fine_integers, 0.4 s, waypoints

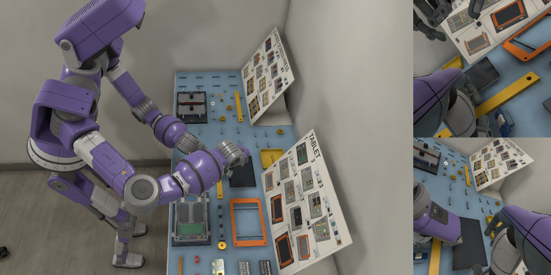R 551 -146 123, 0 0 -100, 51 86 0, 36, tips 15 11 112, 15 82 114, 6 43 74, -10 40 66. L 496 -96 1, 7 1 -100, -100 -2 -7, 13, tips 17 -27 107, 17 -67 108, 6 -43 75, -10 -40 67. Base. Camera 429 -907 1112, 2 68 -74, 100 -2 0
55088,-14622,12289,8219,30275,-24,3628,1480,1150,11225,1533,8217,11362,598,4339,7428,-1022,3997,6592,49650,-9587,139,-22022,21669,-680,1320,1687,-2706,10673,1730,-6716,10805,617,-4335,7465,-993,-4033,6650,0,0,0

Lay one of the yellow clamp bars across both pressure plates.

55049,-14586,12329,8218,30275,-19,3628,1475,1143,11224,1461,8197,11296,600,4340,7437,-1021,4013,6519,49653,-9598,-431,-22022,21659,-873,588,1772,-3202,10659,1831,-6172,10794,615,-4337,7477,-1019,-4010,6573,2,1,-1
